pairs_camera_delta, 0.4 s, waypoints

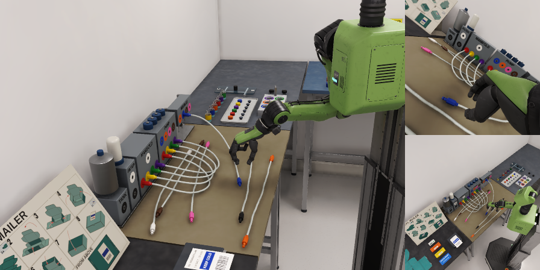R 150 95 1604, -4 91 41, -99 -9 9, 27, tips 15 26 125, 24 68 126, 7 68 125, -10 40 66. Base. Camera 1720, -6 -90 -43

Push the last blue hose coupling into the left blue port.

position x=-4 y=+1 z=+2 rotation rx=+0.0 ry=+0.1 rz=-0.2 grip=-1 thumb thumb_x=+0 thumb_y=-1 thumb_z=+0 middle middle_x=+0 middle_y=+0 middle_z=+0 ring ring_x=+0 ring_y=+0 ring_z=+0 | base forward=-2 left=+0 turn_left=+0.6
